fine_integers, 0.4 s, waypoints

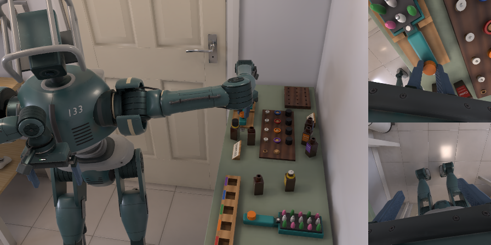R 288 19 242, 0 0 -100, 0 -100 0, 110. L -216 600 57, 0 0 -100, 80 61 0, 26. Base. Camera 976 415 952, -79 -4 -61, 1 100 -7
28773,1940,24161,-31410,-4,8,11000,-21578,59977,5656,13925,28126,23,2581,0,0,0

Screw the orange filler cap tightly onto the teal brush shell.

28761,1960,24187,-31413,-2,4,11000,-22629,61278,7049,13908,28122,20,2012,-13,31,1
